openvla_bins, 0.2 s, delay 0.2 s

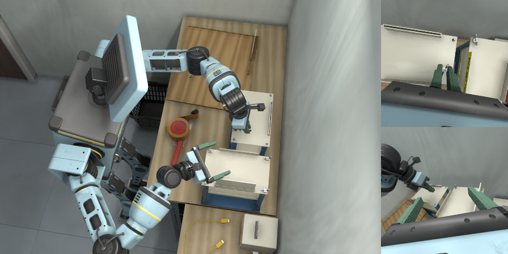R 106 115 1482, 87 -27 42, 41 86 -30, 110. L 229 7 1632, 34 51 79, -25 86 -45, 12. Base. Camera 1778, -2 -46 -89

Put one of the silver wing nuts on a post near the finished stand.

128 128 128 128 128 128 254 144 141 130 129 121 113 0 128 128 128
